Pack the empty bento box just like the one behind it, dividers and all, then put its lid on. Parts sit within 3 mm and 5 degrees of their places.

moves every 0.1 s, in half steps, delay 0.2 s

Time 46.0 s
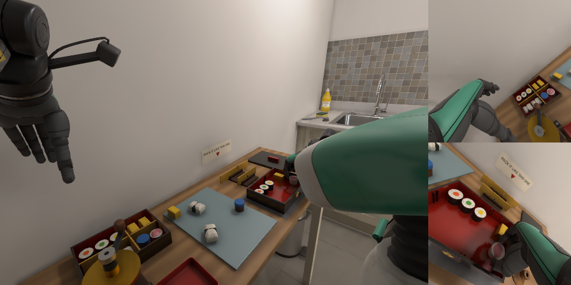C520 R581611437501600500427501568019t515522624i515569625m507544569r490540561l478540555e666575373 L434535328500600500566500425096t515512623i521394624m504394625r487393622l472396602e458545249

Rt500498500i500502500
Rt500497500i500502500
Ri500502500
Rt500499500i500503500m500500501r500500501l500500501
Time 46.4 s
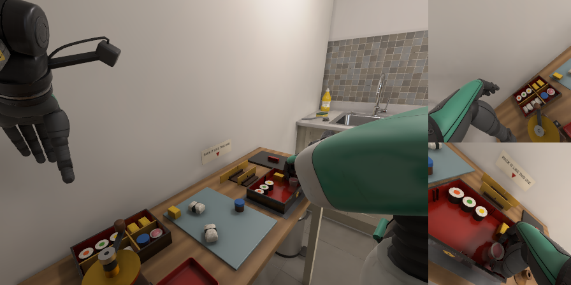C520 R581613437501600500427500568022t515520624i515571626m507544570r490540561l478540555e666575372 L434535328500600500566500425096t515512623i521394624m504394625r487393622l472396602e458545249

Rt500501500i500502500m500500502r500500502l500500502
hold
Rm500500502r500500502
Rm499500502r500500502l500500501
Rr500500502
R500498500497500499500m500500502l501499502
R497496499488502490500i500499500r500500501
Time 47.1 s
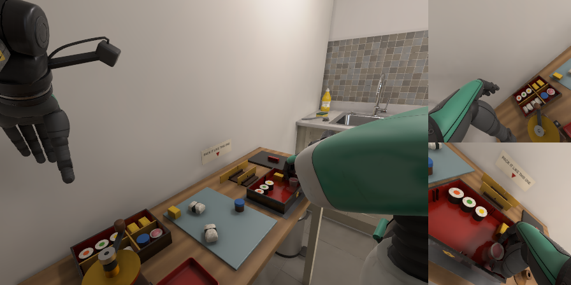C520 R581613437501600500427500568024t515520624i515574626m506544573r490540564l478540558e666575372 L434535328500600500566500425096t515512623i521394624m504394625r487393622l472396602e458545249

R493492498479500478500
R492492496473500472500
R495490498472500470500
R499490498472500470500
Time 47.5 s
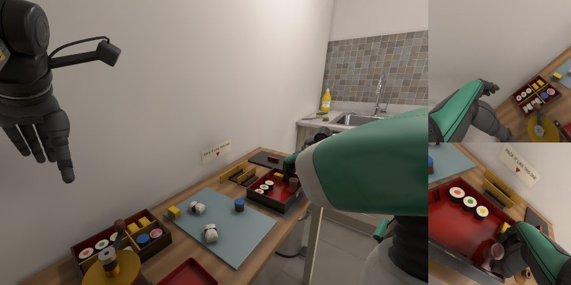C520 R580612437510599490428514568024t515520624i515574626m507544574r490540566l479539559e663575377 L434535328500600500566500425096t515512623i521394624m504394625r487393622l472396602e458545249

R502490499475500471500
R502494499482500481500
hold
R501498497
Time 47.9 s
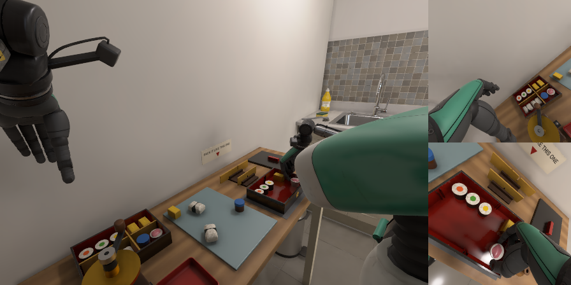C520 R581610435529591472434540563024t515520624i515574626m507544574r490540566l479539559e652575388 L434535328500600500566500425096t515512623i521394624m504394625r487393622l472396602e458545249

hold
hold
hold
R500484500
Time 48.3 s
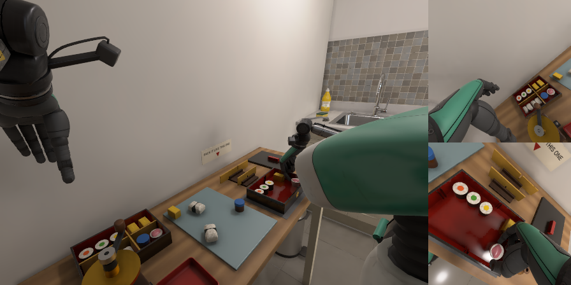C520 R581609435531591471434542562024t515520624i515574626m507544574r490540566l479539559e650575389 L434535328500600500566500425096t515512623i521394624m504394625r487393622l472396602e458545249

R497468499t500498500i500502500
R478458493t500494500i500506500e483488512
R455462487503500501500e473486518
R425474476506498504500e465490521
R406490468506498506500e455492527
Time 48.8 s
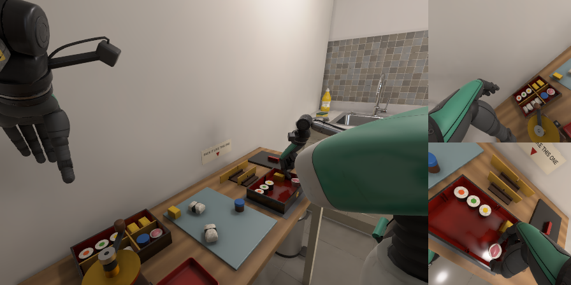C520 R579605435530591471434542562027t515518624i515576626m507544574r490540566l479539559e648574390 L434535328500600500566500425096t515512623i521394624m504394625r487393622l472396602e458545249

R395498464507498508500
R393500462507500508500
R393498462508500510500
R393498464508500510500
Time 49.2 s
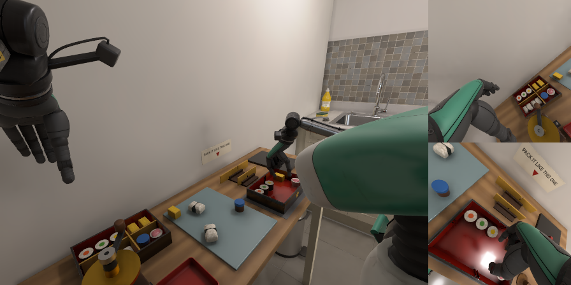C520 R562601429527593475432537563032t515514624i515579626m507544574r490540566l479539559e640572395 L434536328500600500566500425096t515512623i521394624m504394625r487393622l472396602e458545249

R395500464508498510500
R393500464508498510500e432492518
R393500464508498510500e424486515
R393498464510500509500
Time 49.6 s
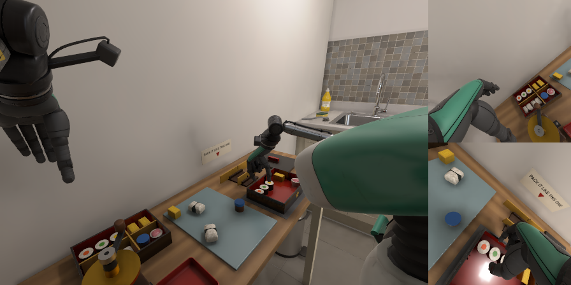C520 R540601422522596480430529565032t515514624i515579626m507544574r490540566l479539559e627571400 L434535328500600500566500425096t515512623i521394624m504394625r487393622l472396602e458545249

R395500464510500509500
R395500464508500510500
R395500464508498510500
R393498464508498510500e414490493
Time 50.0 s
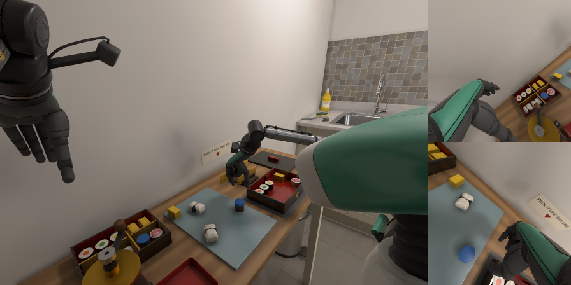C520 R518601415516598486428521566032t515514624i515579626m507544574r490540566l479539559e610569402 L434535328500600500566500425096t515512623i521394624m504394625r487393622l472396602e458544249

R393500464508498510500
R395498464510500509500
R395498464510500509500
R396498465508498510500
